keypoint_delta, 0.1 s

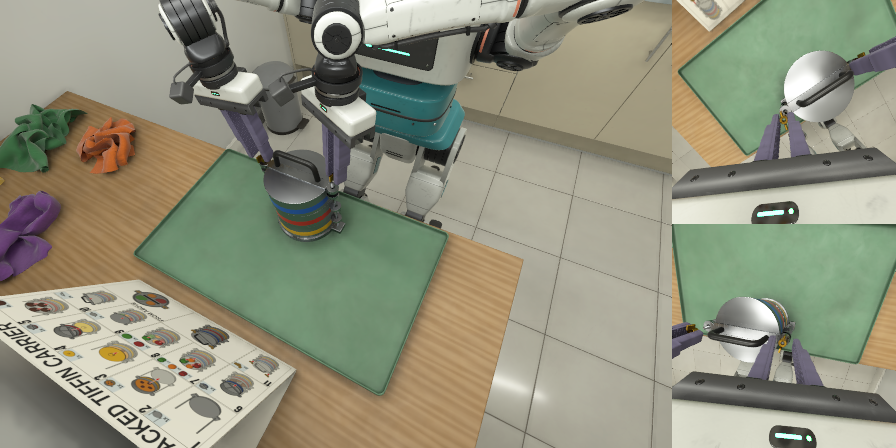R -193 490 475, 13 99 -7, -87 15 47, 31. L -35 477 399, -8 99 -6, -59 0 80, 15. Base. Camera 679, -6 85 52, 100 7 0

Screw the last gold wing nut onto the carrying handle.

R500500500 L500504499509500490492500513
